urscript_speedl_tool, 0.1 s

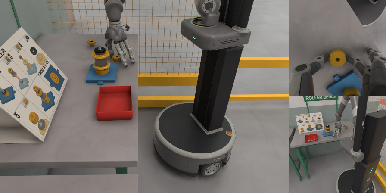R -150 607 1211, 0 100 0, 73 0 -68, 56, tips 0 -41 175, 30 96 176, 0 37 178, -30 105 172. Camera 1490, 1 59 81, 100 -1 0

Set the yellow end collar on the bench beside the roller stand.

speedl(in_tool([-0.001, -0.002, -0.147, 0.00, 0.00, 0.00]), a=5)
rq_move(148)
set_thumb([0.000, -0.032, 0.000])
set_index([0.000, 0.143, -0.082])
set_middle([0.000, 0.056, 0.001])
set_ring([0.000, 0.072, -0.049])
